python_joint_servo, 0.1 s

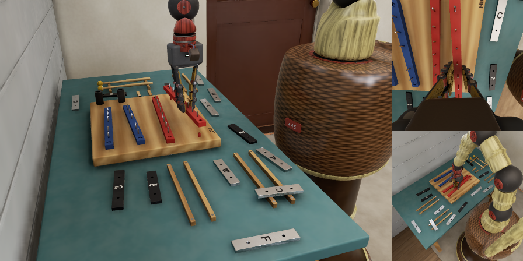R joints 27 12 41 102 1 24 72, 441 -204 97, 0 1 -100, -99 17 0, 21. Torso joints 266. Base. Camera 908 617 488, -46 -76 -46, -85 52 -1
arm.servo_j([0.466, 0.217, 0.719, 1.788, 0.022, 0.421, 1.255])
arm.gripper.move(0.021)
torso.move(0.266)
base.move(0.000, 0.000, 0.000)

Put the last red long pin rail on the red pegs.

arm.servo_j([0.487, 0.249, 0.738, 1.774, -0.010, 0.382, 1.299])
arm.gripper.move(0.013)
